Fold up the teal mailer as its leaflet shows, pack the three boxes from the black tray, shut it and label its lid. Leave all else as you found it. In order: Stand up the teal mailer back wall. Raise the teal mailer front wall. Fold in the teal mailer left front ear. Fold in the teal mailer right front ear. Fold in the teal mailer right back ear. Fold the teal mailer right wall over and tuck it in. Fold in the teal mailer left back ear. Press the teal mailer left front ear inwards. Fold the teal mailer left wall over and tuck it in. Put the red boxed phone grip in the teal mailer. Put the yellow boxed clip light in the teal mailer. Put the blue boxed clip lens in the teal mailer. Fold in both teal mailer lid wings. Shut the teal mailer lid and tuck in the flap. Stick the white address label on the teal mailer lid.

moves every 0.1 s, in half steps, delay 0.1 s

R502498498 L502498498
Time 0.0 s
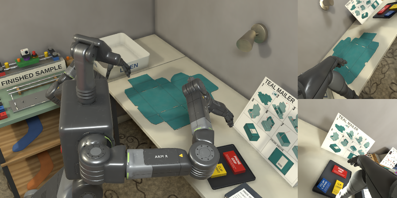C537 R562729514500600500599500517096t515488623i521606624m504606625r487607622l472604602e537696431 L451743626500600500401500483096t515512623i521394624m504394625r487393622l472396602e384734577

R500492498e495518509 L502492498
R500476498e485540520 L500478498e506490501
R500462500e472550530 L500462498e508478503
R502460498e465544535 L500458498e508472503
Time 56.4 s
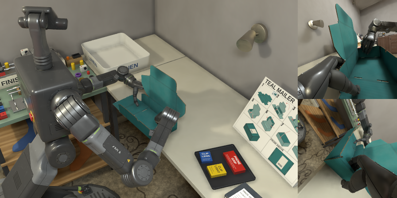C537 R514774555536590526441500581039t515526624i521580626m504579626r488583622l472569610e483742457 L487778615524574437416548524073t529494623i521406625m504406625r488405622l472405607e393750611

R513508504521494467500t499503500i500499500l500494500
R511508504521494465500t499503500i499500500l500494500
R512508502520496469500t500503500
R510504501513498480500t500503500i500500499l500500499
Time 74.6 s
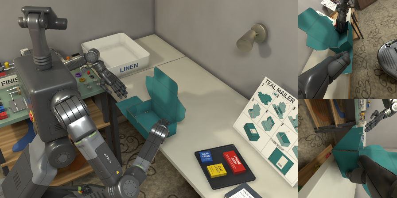C537 R516777548559571537447500585003t513554621i521572625m504572625r487572621l473572609e471745442 L437766621493600505414492551041t554409568i527359600m504346602r483355598l461377585e349739625

L495506493483482496500t516534530i494540524m500556524r505544523l511526521e480516475
L490508487475474496500t500558546i496537520m500546515l509523517
L490510485473470494500t462572545i499518505m500518500r501511501
L490510485473468494500t449560528i500510501m500507499l501503502
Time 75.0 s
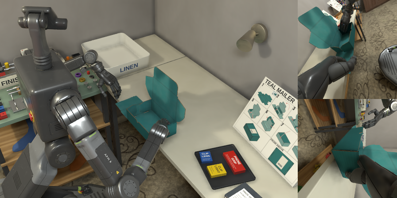C537 R516777548559571537447500585003t513554621i521572625m504572625r487572621l473572609e471745442 L435767620495600495410498543027t570439597i521396624m504398626r487399621l471401605e346741621

L490510485473468492500t457537509
L488510486473470492500t481516500
L488510486473470492500t492506499
L490510485473470494500t496502499
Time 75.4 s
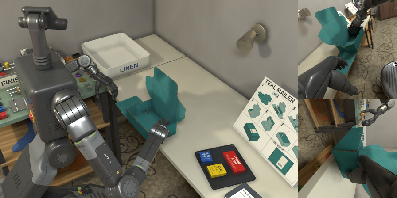C537 R516777548559571537447500585003t513554621i521572625m504572625r487572621l473572609e471745442 L433769616503597477403509523078t519499625i521406625m504405625r488405621l472407608e339744612

L490510485473470494500
L492512485473470494500t499500500
L492514487473468494500
L494516489475470494500
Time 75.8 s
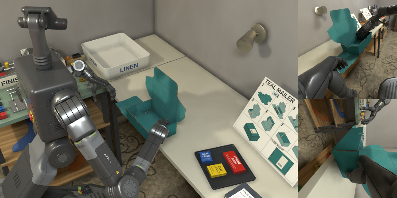C537 R516777548559571537447500585003t513554621i521572625m504572625r487572621l473572609e471745442 L431771613515591461401516500080t515500624i521406625m504405625r488405621l473408608e333748601

L494518489475470494500e488516429
L497518490473470492500
L499520490473470492500
L503522492473470492500
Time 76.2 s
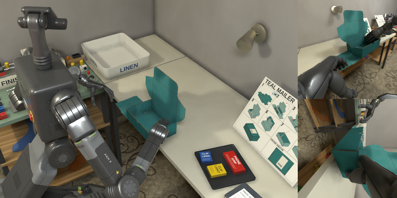C537 R516777548559571537447500585003t513554621i521572625m504572625r487572621l473572609e471745442 L430774610528582450405519477080t515501624i521406625m504405625r488405621l473408608e331751587

L503524492473470494500
L505526493473470494500
L507528495473470494500
L512528496473468492500e506504447
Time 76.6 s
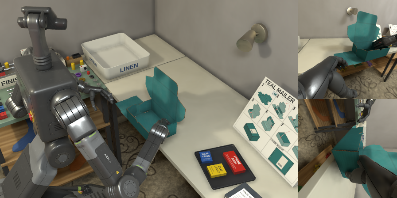C537 R516777548559571537447500585003t513554621i521572625m504572625r487572621l473572609e471745442 L430778608543570443412517455080t515501624i521406625m504405625r488405621l473408608e331753575

L512530496473470492500e493496467
L512532496473470492500e481490481
L514532498473470494500e485492482
L516532500473468494500e491494483
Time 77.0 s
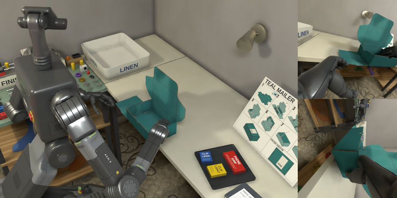C537 R516777548559571537447500585003t513554621i521572625m504572625r487572621l473572609e471745442 L433783607559556442424512436080t515501624i521406625m504405625r488405621l473408608e330752568

L522530501475468492500e494496489
L529526506480472491500e503502495
L541518516489478492500e517510506
L541508518497486494500e520512511
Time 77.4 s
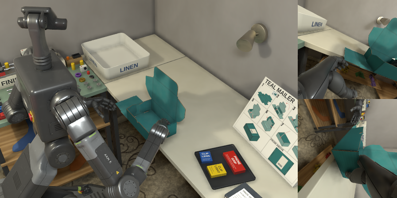C537 R516777548559571537447500585003t513554621i521572625m504572625r487572621l473572609e471745442 L437789608573543447440503420080t515501624i521406625m504405625r488405621l473408608e329752566

L526502512e512506510
L509500505e502502502
hold
hold
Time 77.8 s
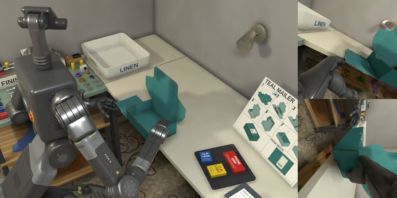C537 R517777548559571537447500585003t513554621i521572625m504572625r487572621l473572609e471745442 L442790610577540451445504417080t515501624i521406625m504405625r488405621l473408608e332754568

L501472506502516500500
L502446512504530499500
L502428516508540499500
L504430512508540499500
